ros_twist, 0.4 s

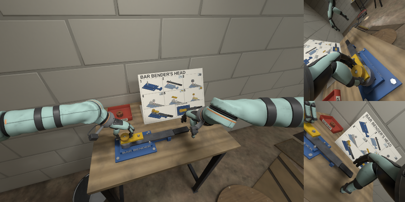R 482 -161 154, 0 0 -100, 97 25 0, 71, tips 13 -2 105, 18 81 106, 4 81 105. L 481 122 92, 0 1 -100, -31 95 1, 35, tips 13 -16 105, 18 -64 105, 4 -63 105. Base. Camera 159 -2 548, 79 -1 -61, -1 -100 0

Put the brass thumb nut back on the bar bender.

right_twist: {linear: {x: 0.001, y: 0.000, z: 0.000}, angular: {x: 0.00, y: 0.00, z: 0.00}}
right_gripper: {position: 0.071}
right_thumb: {thumb_x: 0.000, thumb_y: 0.000, thumb_z: 0.000}
right_index: {index_x: 0.000, index_y: 0.000, index_z: 0.000}
right_middle: {middle_x: 0.000, middle_y: 0.000, middle_z: 0.000}
left_twist: {linear: {x: 0.000, y: -0.001, z: 0.000}, angular: {x: 0.00, y: 0.00, z: -1.89}}
left_gripper: {position: 0.022}
left_thumb: {thumb_x: 0.002, thumb_y: 0.026, thumb_z: 0.005}
left_index: {index_x: 0.002, index_y: -0.018, index_z: 0.003}
left_middle: {middle_x: -0.002, middle_y: -0.011, middle_z: 0.003}
cmd_vel: {linear: {x: 0.000, y: 0.000}, angular: {z: 0.000}}
